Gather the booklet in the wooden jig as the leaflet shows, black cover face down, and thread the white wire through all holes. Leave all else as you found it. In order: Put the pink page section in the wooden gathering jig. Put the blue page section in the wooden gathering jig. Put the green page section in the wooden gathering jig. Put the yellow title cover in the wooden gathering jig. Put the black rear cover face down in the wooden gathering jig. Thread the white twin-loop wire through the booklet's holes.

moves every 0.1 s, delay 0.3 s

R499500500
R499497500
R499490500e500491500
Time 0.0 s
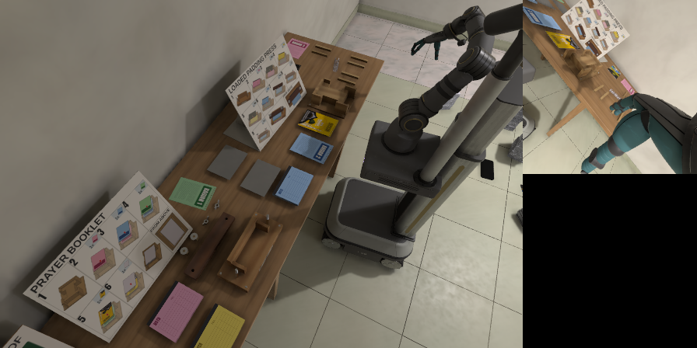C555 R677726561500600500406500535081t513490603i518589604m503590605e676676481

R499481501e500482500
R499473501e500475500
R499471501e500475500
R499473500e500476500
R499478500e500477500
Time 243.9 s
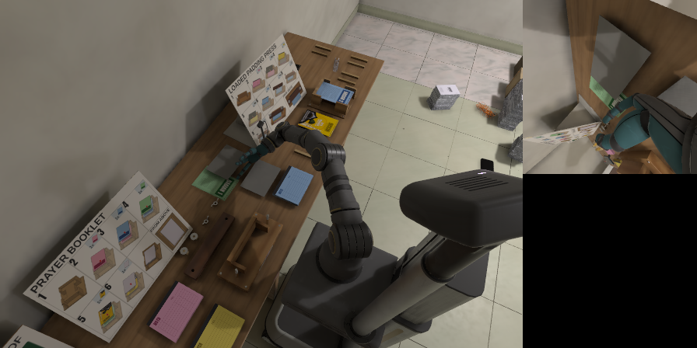C555 R480751436435462434462591485056t513524604i518555605m497628587e551707407

R504501507m505505492
R508501516m491506492
R496501494m485506492
R492501484m485506492
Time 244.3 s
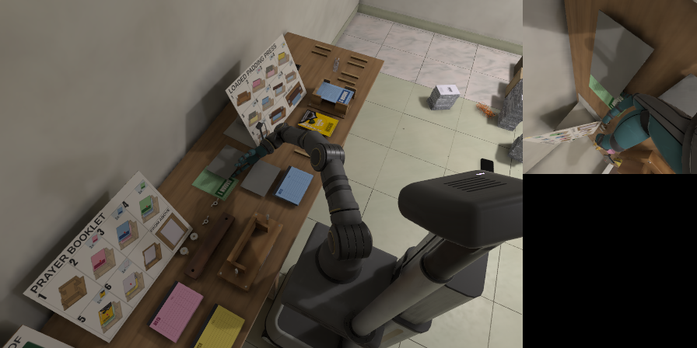C555 R478752435435461434461591484056t513524604i518555605m515628585e550707407

R504501507m485505492
R508503514m484505492
R496502493m485504491
R492501484m494505492
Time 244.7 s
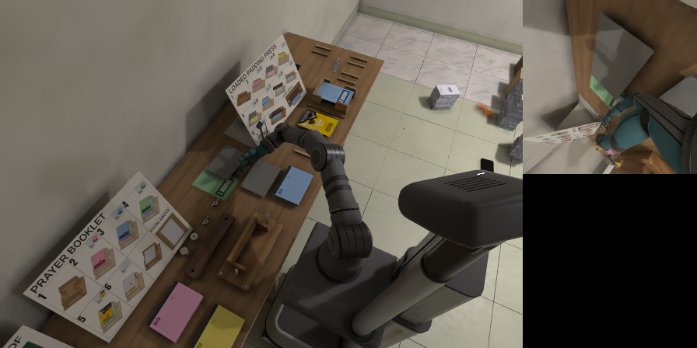C555 R479751436435461434461591485056t513524604i518555605m508629586e551707407

R504501507m502506492
R506504512m509506492
R495502492m515506492
R492501484m515505492
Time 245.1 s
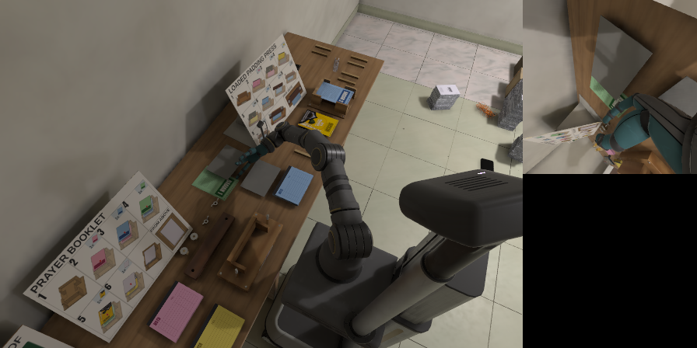C555 R479751436435462434461591485056t513524604i518555605m497628586e551707407

R504501507m515504492
R507502515m505505492
R495502493m494506492
R492500484m485506492
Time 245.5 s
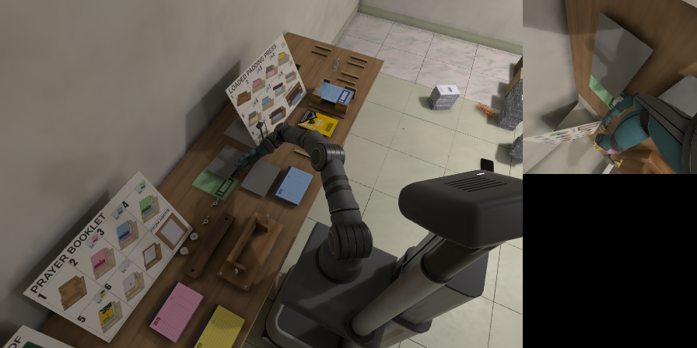C555 R479752436435461434461591484056t513524604i518555605m511629586e550707407

R504501507m485506492
R509502516m485506492
R496502493m485505492
R492501484m486504491
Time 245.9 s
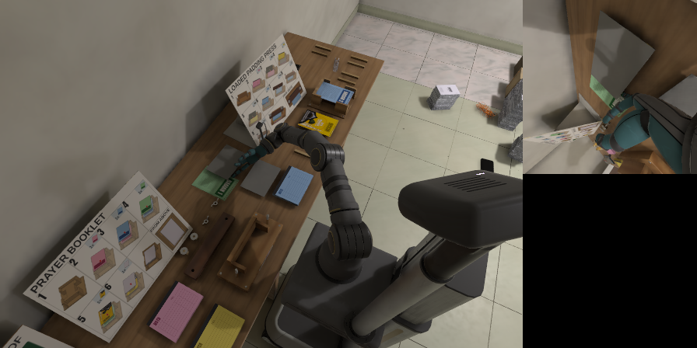C555 R478751436435461434461591485056t513524604i518555605m511629585e550707407

R504502506m490504492
R507504512m495504492
R496502492m502505492
R492501484m514508491
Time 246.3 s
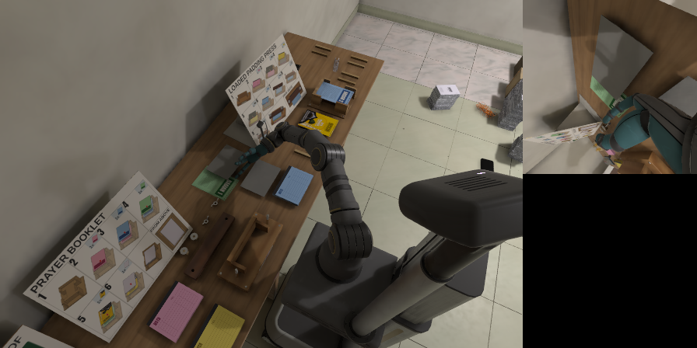C555 R479751436435461434461591485056t513524604i518555605m500630585e551707407

R504501507m515505495
R505504513m515498503
R494503493m514495505
R491500484m505494507
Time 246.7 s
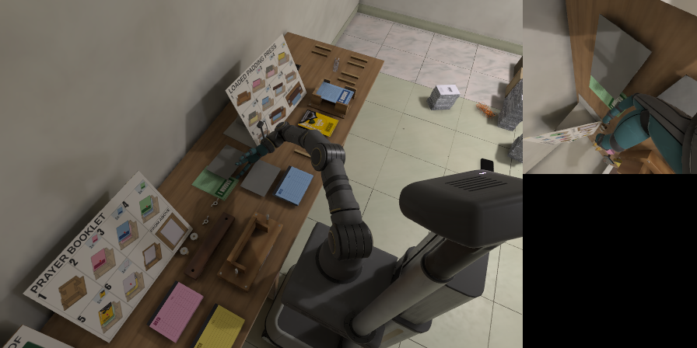C555 R479751436435462434461591485056t513524604i518555605m499629583e551707407

R504499507m495499503
R509500517m490503498
R497501494m491505495
R491499483m494504496
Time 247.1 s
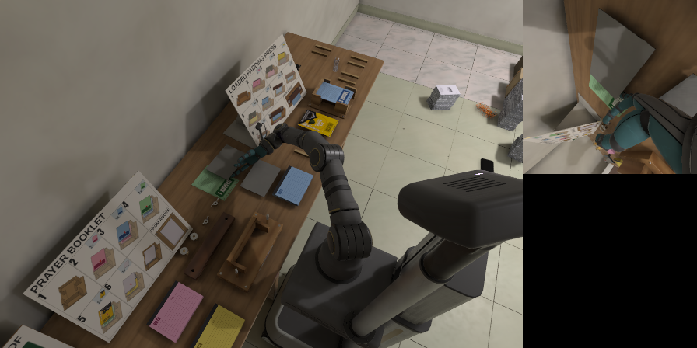C555 R478752435435461434461591484054t513524604i518555605m515624590e550707407

R504499506m497505494
R513501524m494506492
R512501521m492505492
hold
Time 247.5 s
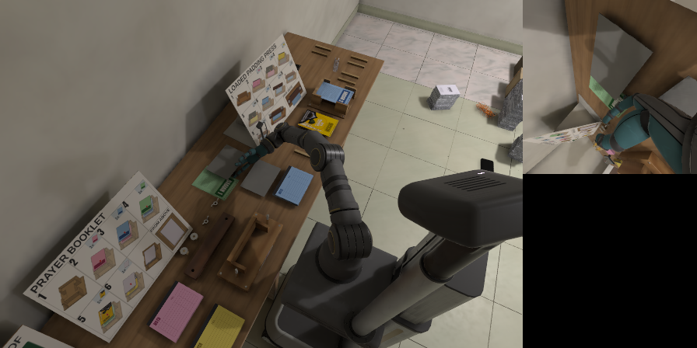C555 R479752436435461434461591485056t513524604i518555605m508628587e550707407

R502501502
Rm499506492
Rm502506492
Rm504506492
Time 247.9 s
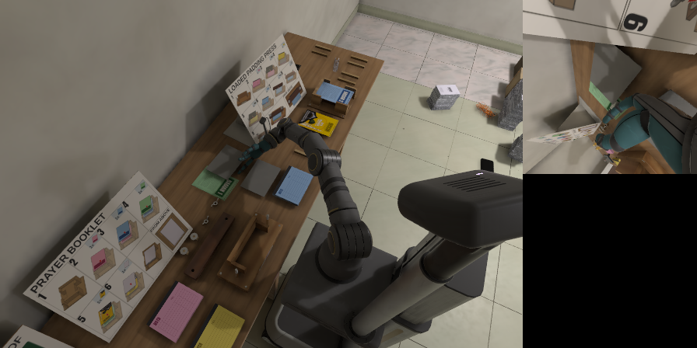C555 R482752442436461434461591484055t513524604i518555605m501628587e549715408

R496493500501500498500m507505492
R490477498503502496500m508505492
R478471495505503494500m507505492
R465478491507504493500m499503496
R454491488508505492500m495501499
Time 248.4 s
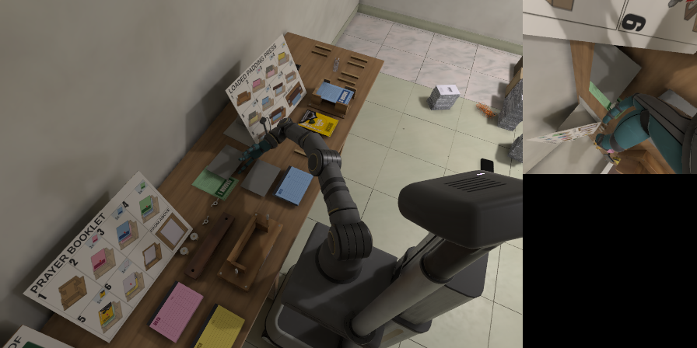C555 R482751442435461435461591484056t513524604i518555605m504629586e549715408

R450498487508506491500m495499502
R450500487507506491500m497497504
R450500487507505491500
R450500487507505491500m499498502
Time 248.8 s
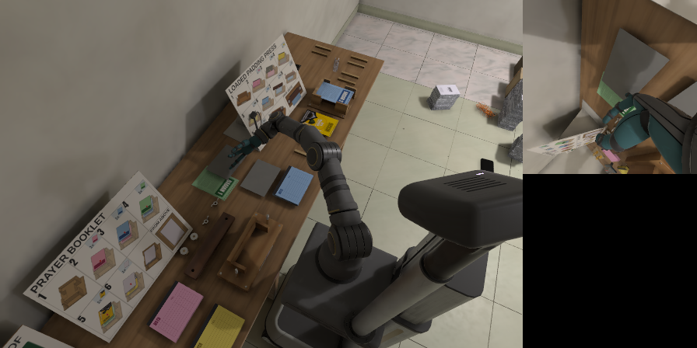C555 R470744439430471435468595493058t513524604i518555605m507633581e546702405

R450500487507506490500
R450500487507506490500
R450500488507506490500
R459499490506505493500
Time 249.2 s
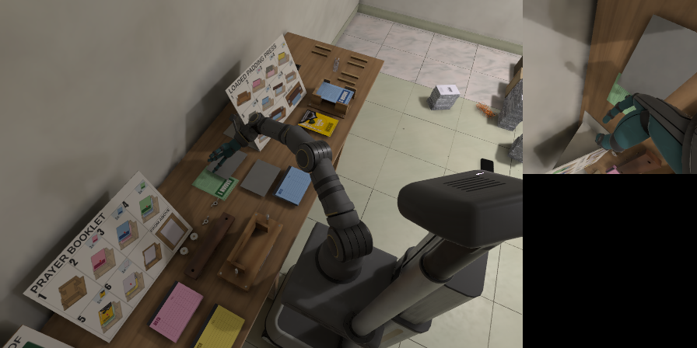C555 R451744434423486438479598503056t513524604i518555605m504629585e537697401

R477500494
hold
R500500500
hold
